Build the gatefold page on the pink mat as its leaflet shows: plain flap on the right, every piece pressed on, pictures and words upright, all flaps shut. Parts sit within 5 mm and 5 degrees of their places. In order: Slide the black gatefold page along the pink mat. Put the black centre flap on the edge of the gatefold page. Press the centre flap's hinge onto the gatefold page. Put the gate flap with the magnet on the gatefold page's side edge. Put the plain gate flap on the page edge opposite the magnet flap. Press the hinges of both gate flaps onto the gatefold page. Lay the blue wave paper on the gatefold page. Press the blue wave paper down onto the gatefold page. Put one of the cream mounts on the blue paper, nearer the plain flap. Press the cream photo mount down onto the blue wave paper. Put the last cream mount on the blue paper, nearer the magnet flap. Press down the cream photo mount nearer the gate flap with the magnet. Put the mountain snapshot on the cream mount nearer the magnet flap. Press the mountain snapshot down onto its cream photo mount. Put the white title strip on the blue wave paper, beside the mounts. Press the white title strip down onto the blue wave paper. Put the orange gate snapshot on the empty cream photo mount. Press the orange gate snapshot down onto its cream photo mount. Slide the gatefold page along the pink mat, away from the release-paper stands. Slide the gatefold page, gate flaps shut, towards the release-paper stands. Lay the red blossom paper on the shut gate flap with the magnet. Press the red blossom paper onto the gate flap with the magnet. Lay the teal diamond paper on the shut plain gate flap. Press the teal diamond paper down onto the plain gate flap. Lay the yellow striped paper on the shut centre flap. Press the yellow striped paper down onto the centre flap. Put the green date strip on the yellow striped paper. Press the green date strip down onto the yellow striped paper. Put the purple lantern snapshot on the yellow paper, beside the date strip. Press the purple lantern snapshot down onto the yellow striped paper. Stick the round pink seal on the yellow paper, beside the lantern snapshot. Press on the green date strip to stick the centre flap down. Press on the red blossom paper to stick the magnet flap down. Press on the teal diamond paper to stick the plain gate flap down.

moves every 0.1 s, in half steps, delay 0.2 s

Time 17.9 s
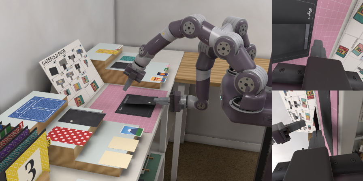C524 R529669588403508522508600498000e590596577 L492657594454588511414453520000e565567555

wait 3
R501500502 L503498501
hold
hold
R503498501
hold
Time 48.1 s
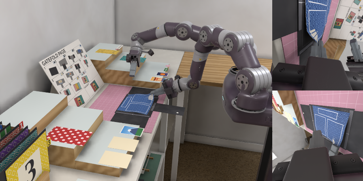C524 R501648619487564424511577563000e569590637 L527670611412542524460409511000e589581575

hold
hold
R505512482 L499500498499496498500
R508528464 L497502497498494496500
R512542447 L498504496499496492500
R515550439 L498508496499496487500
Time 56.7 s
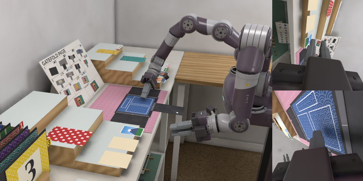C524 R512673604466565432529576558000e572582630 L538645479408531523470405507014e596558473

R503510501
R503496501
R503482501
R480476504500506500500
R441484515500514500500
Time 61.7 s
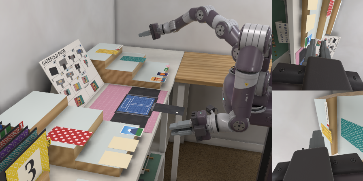C524 R511620730408531522530595492000e601574665 L538644480408531523470405508014e596558473

hold
hold
R500498500
hold
hold
hold
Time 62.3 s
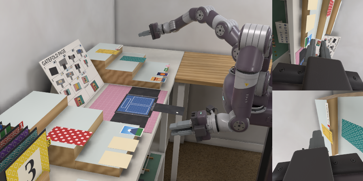C524 R511620730408531523530595493000e601574665 L538644480408531523470405507014e596558473

B504500500
B517500500
B533501499
B544501499
B544501499
B537501500
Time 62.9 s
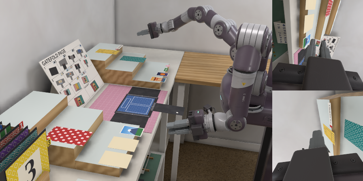C524 R504619732407530523529595493000e589575668 L531644482408530523471405507014e585558476

B522501500
hold
hold
hold
hold
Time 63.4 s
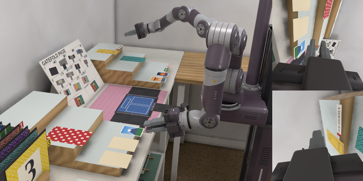C524 R490620735408531523530595493000e580574670 L517644485408531523470405507014e576558478

hold
hold
hold
hold
hold
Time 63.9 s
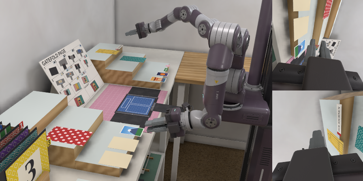C524 R490620735408531523530595493000e580574670 L517645485408531523470405508014e575558478

hold
L496518502500500500518e495520498
L493540505501500502500
L488568507502500504500
L483584510502500504500
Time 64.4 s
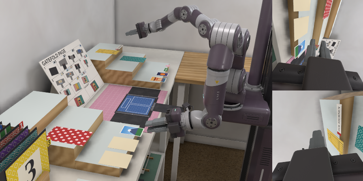C524 R490620735408531523530595492000e580575670 L516647485408531523470405508028e573563477

L473582512502500504500
L464560514
L464534514
L470512511498498501500
L478502505
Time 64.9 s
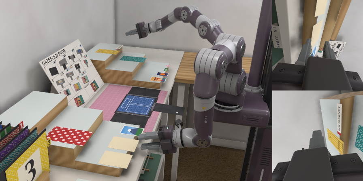C524 R490620735408531523530595493000e580575670 L509665488407528524473404506032e561581472

L487498501
L496498500
hold
hold
hold
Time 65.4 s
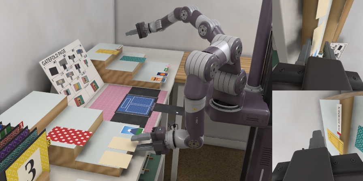C524 R490620735408531523530595493000e580575670 L504666489407527523473404507032e558581475

hold
L501500497
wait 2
L504498498
hold
L502498499500500500468
hold
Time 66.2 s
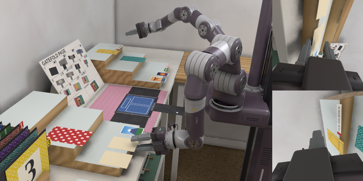C524 R490620735408531523530595493000e580575670 L505666489407527523473404507032e558582474

hold
hold
hold
L498494501
L496486500
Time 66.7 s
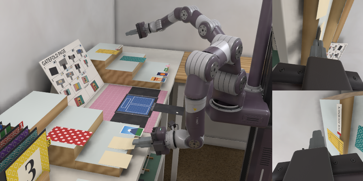C524 R490620735408531523530595493000e580575670 L505666489407528523473404507000e558581474

L492472501
L488462503
L489446505
L494436507
L510432517500500500500
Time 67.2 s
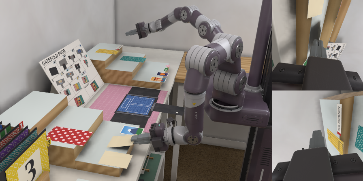C524 R490620735408531523530595493000e580575670 L502660490407528523473404507000e559573478

L521440532501500497500
L506456563499500492500
L484472592497498488500
L468484610496498486500
L464488616497498484500
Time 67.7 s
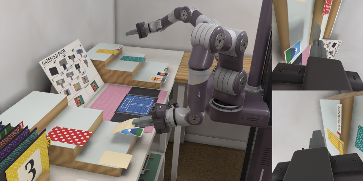C524 R490620735408531523530595493000e580575670 L503646500408532522469405508000e562558494

L463488619497498484500
L464488616497498484500
L469490619496502482500
L476494624496506480500
L497504626495518478500
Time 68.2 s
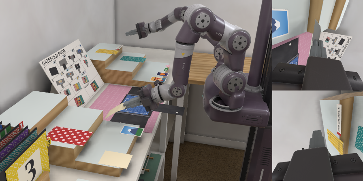C524 R490620735408531523530595492000e580575670 L493643530413546518455411510000e562549522

L516514631493528475500
L530518629492534471500
L539518627489536470500
L545518622485536467500
L547518621483534466500
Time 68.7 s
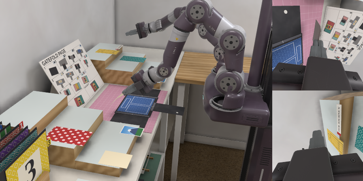C524 R490620735408531523530595492000e580575670 L494645564430565529440424526000e565546535

L541512598483528471500
Re498504501 L534506572486522478500e490498537
L532502562487518480500
L532502562485518480500
L539500579478520475500
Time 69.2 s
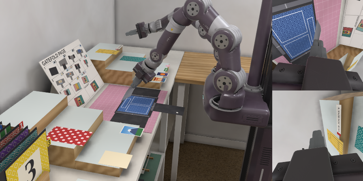C524 R490620736408531523530595492000e580575670 L504649589456584532433446550000e564546545

L542498586473518468500
L532496567476502471500
L514498536485484480500
L498502510494466492500
L489506494501456497500
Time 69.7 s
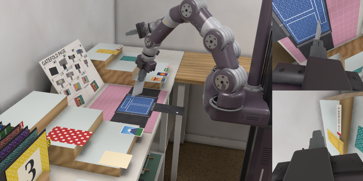C524 R490620736408531523530595492000e580575670 L512649608480596517428473564000e562552558

L484508488502452499500
L483508486500452500500
L487506490498462501500
L492502492501474502500
L498500495501486502500
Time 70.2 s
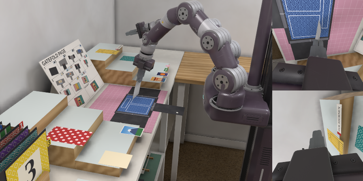C524 R490620735408531523530595493000e580575670 L509651607478597508408477531000e560555561

hold
hold
hold
L496514495
L497528493500498500500
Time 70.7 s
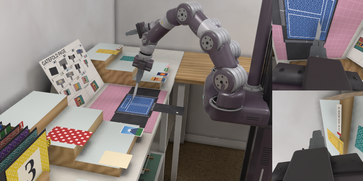C524 R490620735408531523530595493000e580575670 L508651606477597506406476523000e560555561

L517532488
L540528487
L548532485
L543534488
L529530492
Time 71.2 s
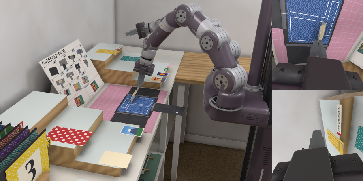C524 R490620735408531523530595492000e580575670 L512659604477597506406476522000e561556562

L518524492
L511512495
hold
hold
L501498497
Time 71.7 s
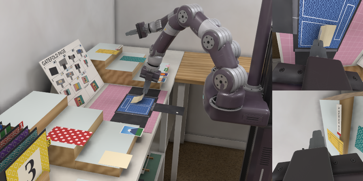C524 R490620735408531523530595492000e580575670 L518665603477597506406476522000e562558563

hold
hold
hold
L500498496
hold
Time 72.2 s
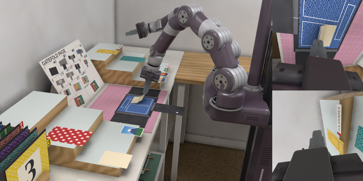C524 R490620735408531523530595492000e580575670 L518665603477597506406476522000e562558563

hold
hold
L502500499
L503504501
L507512501
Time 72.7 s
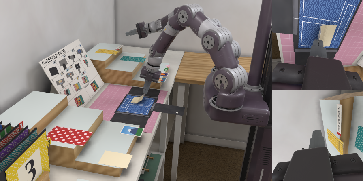C524 R490620735408531523530595492000e580575670 L518665603477597506406476522000e562558563

L508518499
L509518496
L507518497
L505516496
L503512497
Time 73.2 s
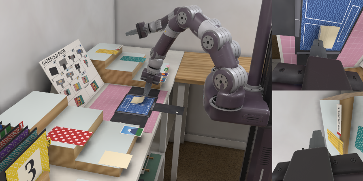C524 R490620735408531523530595492000e580575670 L519669603477597506406476522000e561560565

hold
hold
hold
hold
L501498497500500500517
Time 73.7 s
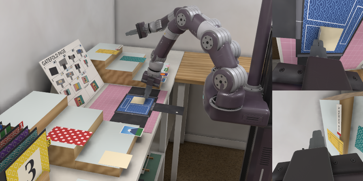C524 R490620735408531523530595492000e580575670 L519671603477597506406476522000e561561566

hold
hold
hold
L504500498
L515506495499500492500
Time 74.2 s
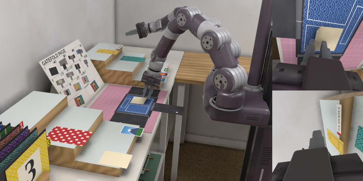C524 R490620735408531523530595492000e580575670 L519671603477597506406476522017e561561566

L526510491495500483500
L528514490493500475500
L524518494495498474500
L515520495497500477500
L507518497497500484500
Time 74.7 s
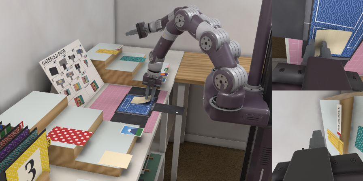C524 R490620735408531523530595492000e580575670 L524675602492600502403492523017e558564567

L504514498498500490500
L502510499
hold
hold
hold
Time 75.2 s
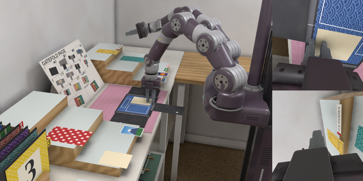C524 R490620735408531523530595493000e580575670 L525678602500600500403500523018e555567568

hold
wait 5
L501506497498500495500
L503506497497500488500
L503506497498502490500
hold
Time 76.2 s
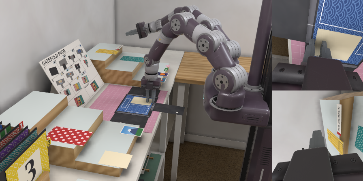C524 R490620735408531523530595493000e580575670 L525678602502600499403502523017e554568568

hold
L503506497
L503496497
L497484499
L472484506
L444490512
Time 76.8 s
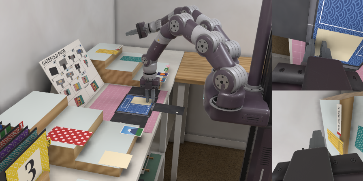C524 R490620735408531523530595492000e580575670 L525677602505600498403505524017e554568568

L429498514
L431500513
L458504508
L486510502
L500512500
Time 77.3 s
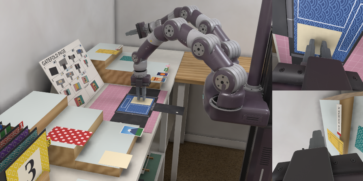C524 R490620735408531523530595492000e580575669 L510676605506600498403506523017e547576568

L504514498
hold
hold
hold
L501508497500500500500
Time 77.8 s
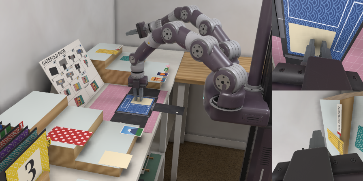C524 R490620735408531523530595493000e580575670 L510677605505600499403505524017e546577569

L501508497503500512500
L503508497505500522500
L503508497505500517500
L503504497
L503486497
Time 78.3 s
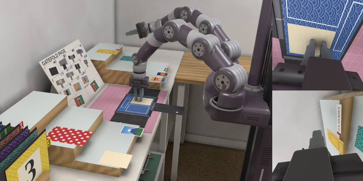C524 R490620735408531523530595493000e580575670 L509677606495600501403495523017e549573568

L503468497499502498500
L503462497500510500500
L503472492502522504500
L500472491502538505500
L498468490506550508500
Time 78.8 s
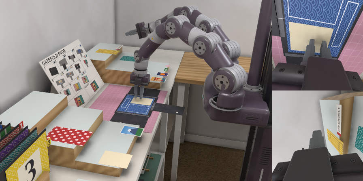C524 R490620735408531523530595492000e580575670 L510672605494600502404494528017e551569567

L494468485507552512500
L490470476510546517500
L480480459518524525500
L471488443525502533500
L472492440524492529500
